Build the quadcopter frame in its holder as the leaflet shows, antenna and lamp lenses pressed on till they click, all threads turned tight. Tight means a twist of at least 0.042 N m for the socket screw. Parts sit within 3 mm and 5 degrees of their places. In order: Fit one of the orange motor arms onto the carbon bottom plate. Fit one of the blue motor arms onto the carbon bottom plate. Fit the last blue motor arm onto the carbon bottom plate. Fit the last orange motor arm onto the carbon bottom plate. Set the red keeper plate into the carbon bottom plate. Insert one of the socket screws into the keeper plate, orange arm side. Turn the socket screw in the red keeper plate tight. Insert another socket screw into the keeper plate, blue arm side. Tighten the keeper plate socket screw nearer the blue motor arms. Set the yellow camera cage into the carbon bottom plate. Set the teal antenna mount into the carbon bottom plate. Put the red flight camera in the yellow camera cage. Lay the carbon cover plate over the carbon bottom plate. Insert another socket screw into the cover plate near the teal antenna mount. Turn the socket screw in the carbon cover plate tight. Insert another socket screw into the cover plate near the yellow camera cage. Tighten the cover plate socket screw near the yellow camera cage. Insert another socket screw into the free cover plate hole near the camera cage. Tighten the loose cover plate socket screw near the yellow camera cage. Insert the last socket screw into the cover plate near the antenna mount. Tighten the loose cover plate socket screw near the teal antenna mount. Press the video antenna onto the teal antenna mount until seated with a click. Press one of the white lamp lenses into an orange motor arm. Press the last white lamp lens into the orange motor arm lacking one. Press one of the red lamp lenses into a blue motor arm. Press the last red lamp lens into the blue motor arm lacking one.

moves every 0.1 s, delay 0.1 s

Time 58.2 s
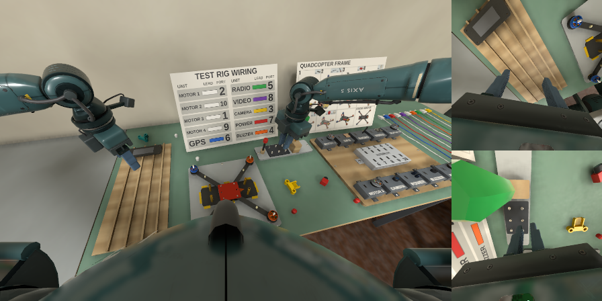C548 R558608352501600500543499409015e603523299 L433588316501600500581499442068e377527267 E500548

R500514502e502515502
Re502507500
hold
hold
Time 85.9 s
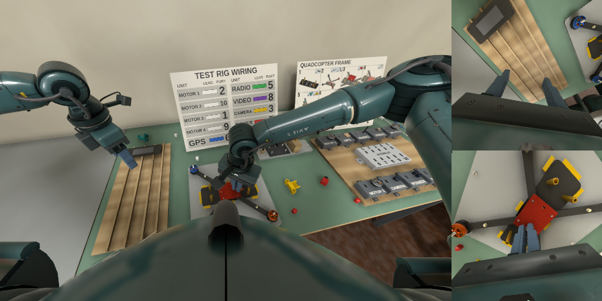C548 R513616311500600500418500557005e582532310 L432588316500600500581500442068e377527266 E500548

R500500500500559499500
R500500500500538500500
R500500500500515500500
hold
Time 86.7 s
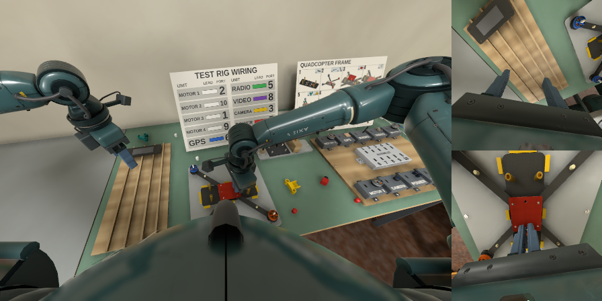C548 R513615311500600500451500587011e582533310 L432588316500600500581500442068e377527266 E500548

R500500500500437500500
R499500500500437500500
R500500500500437500500
R500500500500437500500e500496500
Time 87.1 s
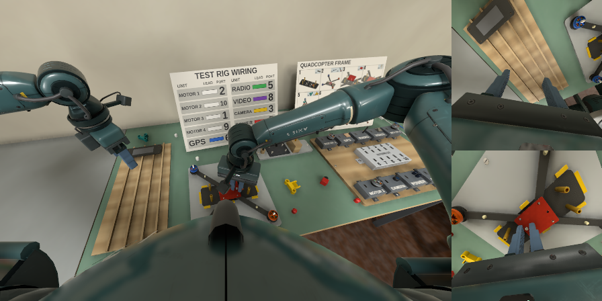C548 R512616311500600500401500516012e582532310 L432588316500600500581500442068e377527266 E500548

R500500500500438500500
R500500500500437500500
R500500500500436500500
R500500500500437501500
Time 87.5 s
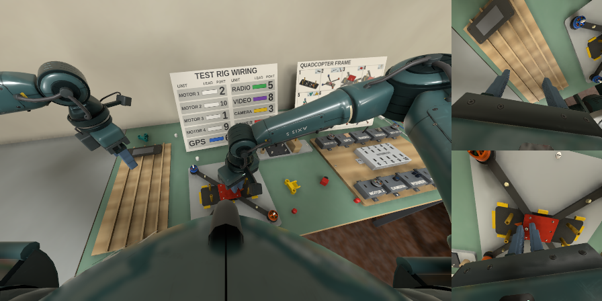C548 R513616311500600500426500433012e581532310 L432588316500600500581500442068e377527266 E500548

R500500500500437501500e498497500
R500500500500437500500
R500500500501437500500
R500500500500437500500
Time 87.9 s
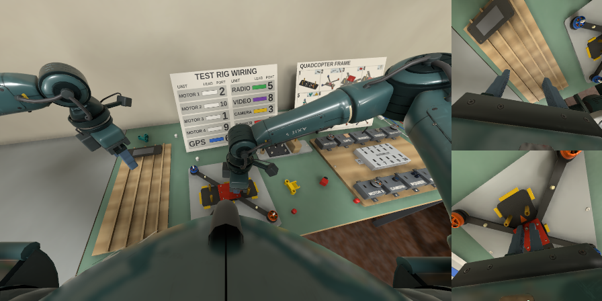C548 R513616311500600500506500400012e581531310 L432588316500600500581500442068e377527266 E500548

R500500500500438500500
R500500500500437500500
R500500500500436500500e498498500
R500500500500437500500
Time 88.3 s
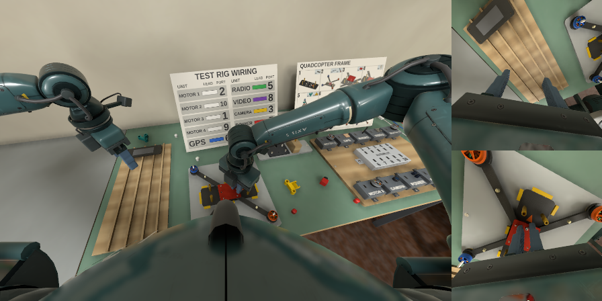C548 R513616311500600500582500442012e581532310 L432588316500600500581500442068e377527266 E500548

R500500500500437500500
R500500500500437500500
R500500500500437500500e500498500
R500500500500437500500
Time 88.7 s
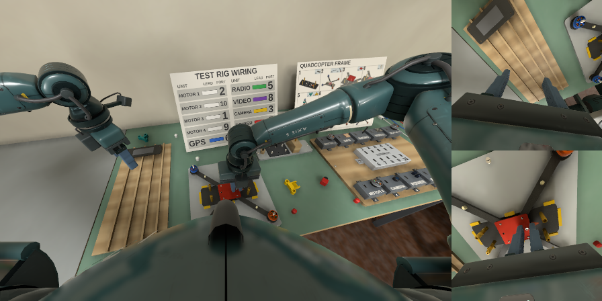C548 R512616311500600500596500528012e581531310 L432588316500600500581500442068e377527266 E500548

R500500500500437500500
R500500500500437500500
R500500500500446500488
R500500500500487500500e499497500
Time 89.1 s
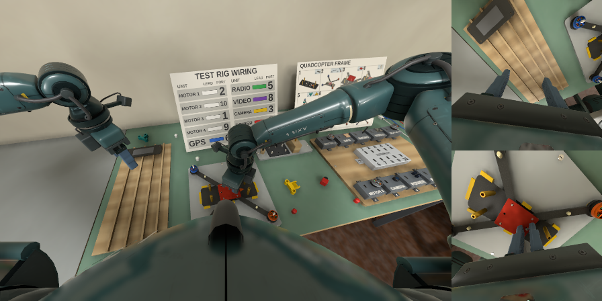C548 R512616311500600500539500592012e581531310 L432588316500600500581500442068e377527266 E500548

R500500500500532500500
R500500500500558500500
R500500500500563500500
R500500500500563500500e499500500
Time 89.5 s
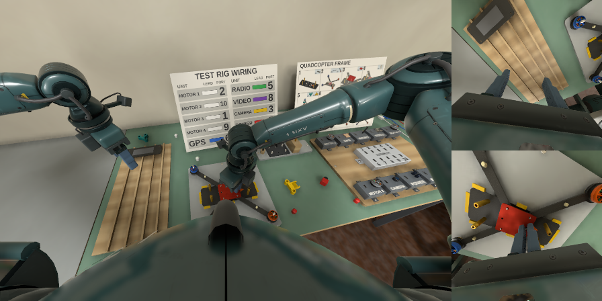C548 R513616311500600500574500567005e581531310 L432588316500600500581500442068e377527266 E500548

R500500500500563500500
R500500500500563500500
R500500500500563500500e500499500
R500500500500564500500
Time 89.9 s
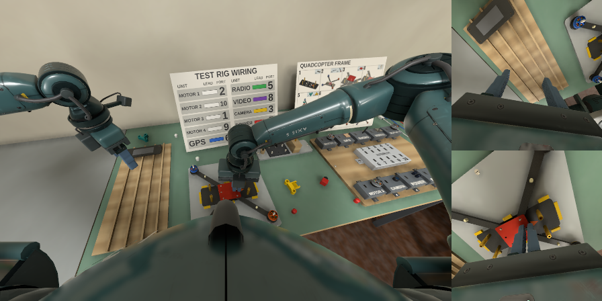C548 R513616311500600500599500484005e581532310 L432588316500600500581500442068e377527266 E500548

R500500500500563500500
R500500500500562500500e500500500
R500500500500563500500
R500500500500563500500
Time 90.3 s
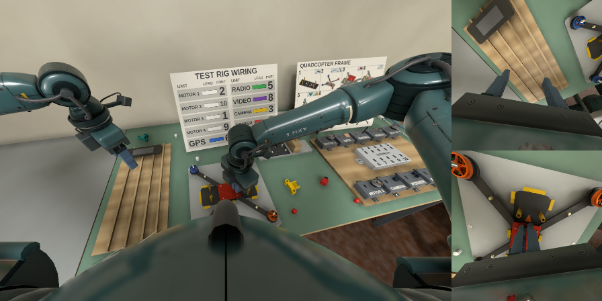C548 R513616311500600500549500413005e581531310 L432588316500600500581500442068e376527266 E500548

R500500500500563500500e501500500
R500500500500564500500
R500500500500564500500
R500500500500563500500e500500500
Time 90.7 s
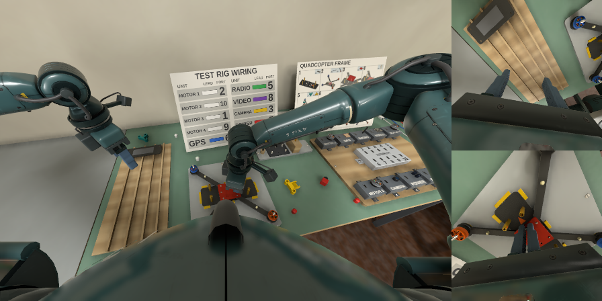C548 R513616311500600500463500407005e581532310 L432588316500600500581500442068e377527266 E500548

R500500500500563500500
R500500501500563500500
R500500501500563500500e501501500
R500500501500564500500
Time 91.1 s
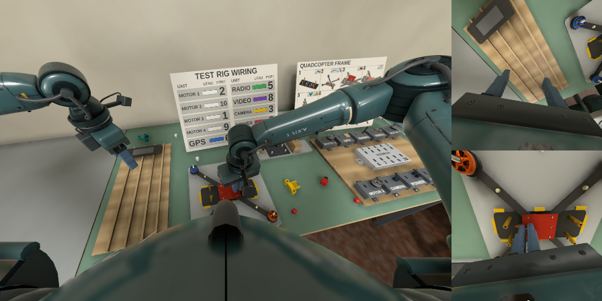C548 R513616311500600500405500470005e582532310 L432588316500600500581500442068e377527266 E500548

R500500501500564500500
R500500501500563500500e499500500
R500500501500563500500
R500500501500563500500
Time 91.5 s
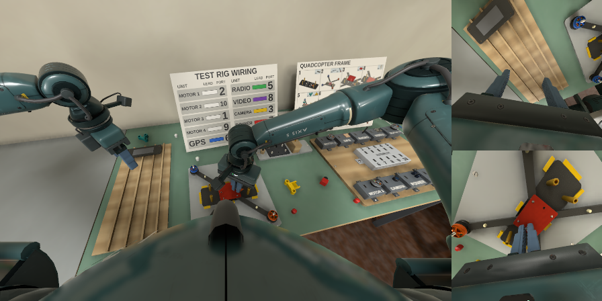C548 R513616311500600500418500557005e582533310 L432588316500600500581500442068e377527266 E500548

R500500501500559500500
R500500500500538500500
R500500500500516500500
hold
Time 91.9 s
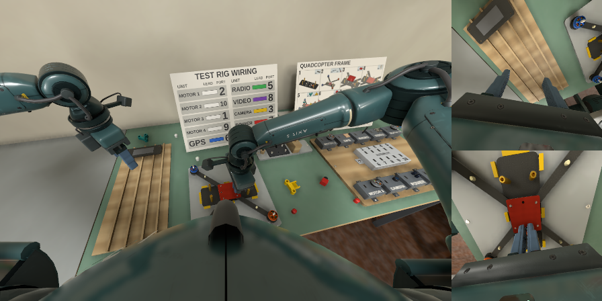C548 R513616311500600500471500596005e582534310 L432588316500600500581500442068e377527266 E500548

hold
R500500500500474500510e498495500
R500500500500450500507
R500499500500438500500
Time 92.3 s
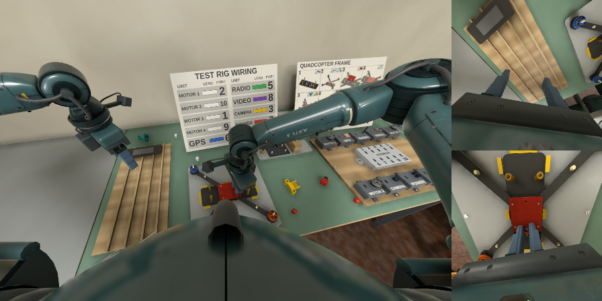C548 R513616311500600500451500587015e582533310 L432588316500600500581500442068e377527266 E500548

R500499500500437500500
R500500500500436500500
R500500500500438500500e499496500
R500500500501437500500
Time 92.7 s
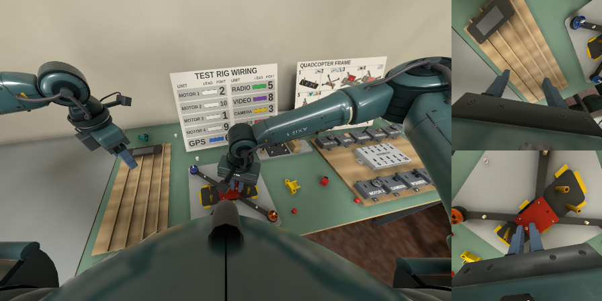C548 R512616311500600500401500516012e582533310 L432588316500600500581500442068e377527266 E500548

R500500500501437500500
R500500500500436500500
R500500500500437500500
R500500500500437500500e500497500
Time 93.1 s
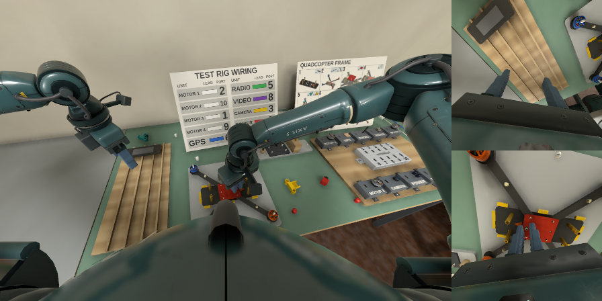C548 R513616311500600500426500433012e581532310 L432588316500600500581500442068e377527266 E500548

R500500500500437500500
R500500500500437500500
R500500500500437500500
R500500500500438500500e500498500
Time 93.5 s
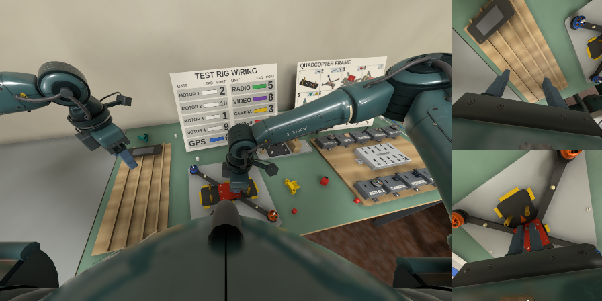C548 R513616311500600500507500400012e581532310 L432588316500600500581500442068e377527266 E500548

R500500500500438500500
R500500500500437500500
R500500500500436500500
R500500500500437500500e499498500
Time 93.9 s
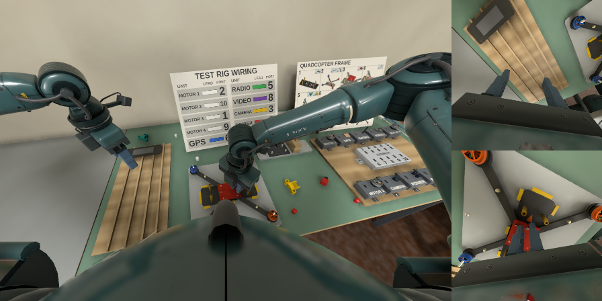C548 R513616311500600500582500442012e581531310 L432588316500600500581500442068e377527266 E500548

R500500500500437500500
R500500500500437500500
R500500500500437500500
R500500500500436500500
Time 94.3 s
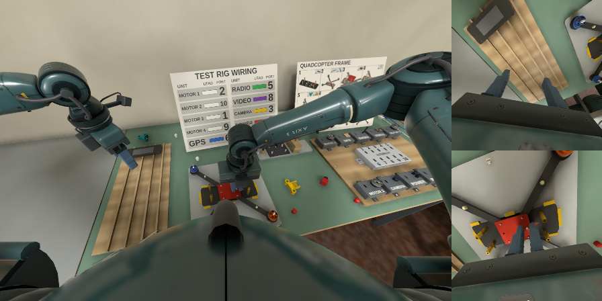C548 R512616311500600500596500528012e581531310 L432588316500600500581500442068e377527266 E500548

R500500500500437500500e499497500
R500500500500437500500
R500500500500445500488
R500500500500487500500
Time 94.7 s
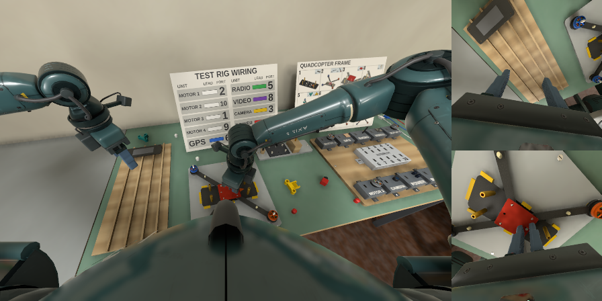C548 R512616311500600500539500592012e581531310 L432588316500600500581500442068e377527266 E500548

R500500500500532500500
R500500500500557500500e499498500
R500500500500563500500
R500500500500563500500
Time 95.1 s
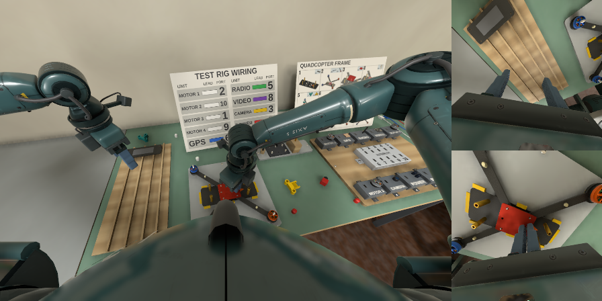C548 R512616311500600500574500567005e581531310 L432588316500600500581500442068e377527266 E500548

R500500500500563500500
R500500500500563500500e500499500
R500500500500562500500
R500500500499562500500
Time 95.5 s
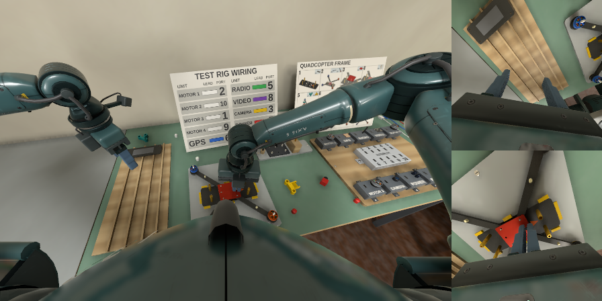C548 R513616311500600500599500484005e581531310 L432588316500600500581500442068e377527266 E500548

R500500500499563500500e500500500
R500500500500563500500
R500500500500563500500
R500500500500564500500
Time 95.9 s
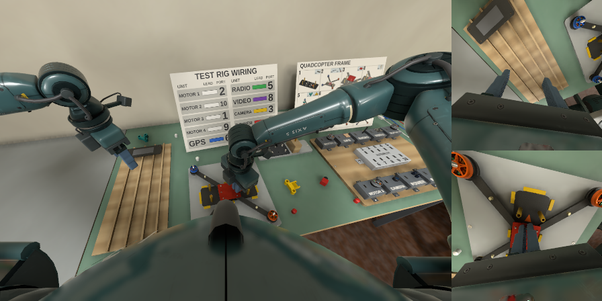C548 R513616311500600500549500413005e581531310 L432588316500600500581500442068e377527266 E500548

R500500500500563500500e499500500
R500500500500563500500
R500500500500563500500
R500500500500564500500e499500500
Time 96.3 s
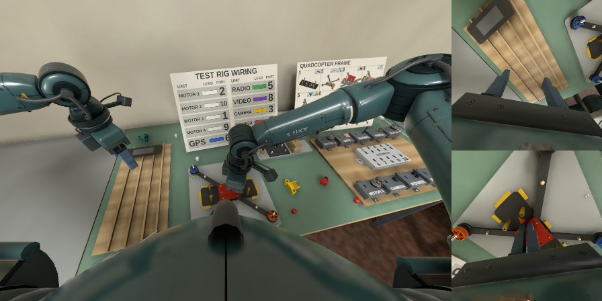C548 R513616311500600500462500407005e582532310 L432588316500600500581500442068e377527266 E500548

R500500501500560500500
R500500501500547500500
R500500500500498500500
hold
